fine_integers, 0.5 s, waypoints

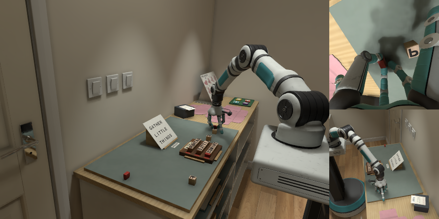R 470 -552 40, 0 -10 -99, 95 31 -3, 23, tips 0 -19 147, 113 -37 129, 11 15 147, -12 17 147, -113 -37 129. Base. Camera 131 809 566, 45 -85 -30, -88 -47 3
47020,-55180,4005,18140,24903,-1268,2264,0,-1883,14744,11280,-3685,12891,1057,1491,14725,-1201,1705,14738,-11279,-3666,12913,0,0,0

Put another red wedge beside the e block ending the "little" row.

46981,-54954,4935,18135,24904,-1271,1743,0,-1663,14556,10690,-3491,13433,935,1351,14679,-1050,1315,14496,-10774,-3525,13410,5,-54,0
